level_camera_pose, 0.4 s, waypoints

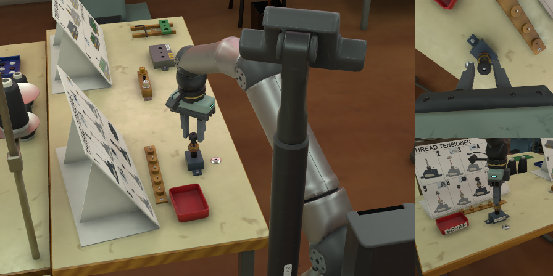R -53 1045 1503, 0 100 0, -89 0 46, 34. Camera 1143, -1 57 82, 100 2 0
R487761626500600500411500546034

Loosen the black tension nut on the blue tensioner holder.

R487761626500600500478500598034
